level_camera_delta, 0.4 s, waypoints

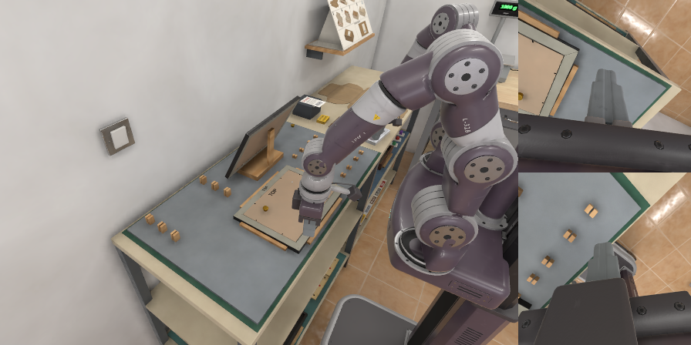R 477 639 1056, -4 99 14, 95 0 32, 0. L 128 579 502, 1 100 0, -28 0 -96, 0. Base. Camera 758, 0 62 79, 100 0 0

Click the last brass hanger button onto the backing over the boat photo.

R502500501500500500500 L502499501500500500501 B464451615
